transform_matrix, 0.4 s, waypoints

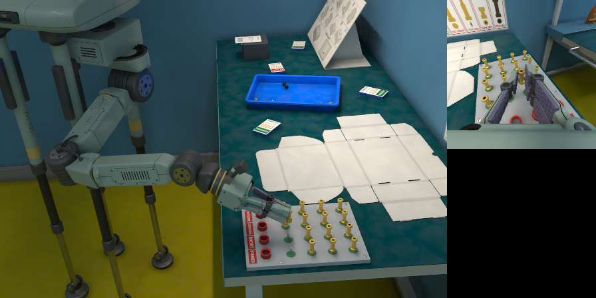R 825 -308 90, 93 11 -36, 10 -99 -3, 13. Base. Camera 1121 -1182 839, -38 76 -53, 91 41 -7
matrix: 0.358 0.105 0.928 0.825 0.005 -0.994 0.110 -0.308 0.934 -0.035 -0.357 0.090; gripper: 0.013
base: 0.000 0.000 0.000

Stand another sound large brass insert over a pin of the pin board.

matrix: 0.339 0.095 0.936 0.827 0.041 -0.995 0.086 -0.320 0.940 0.009 -0.341 0.071; gripper: 0.008
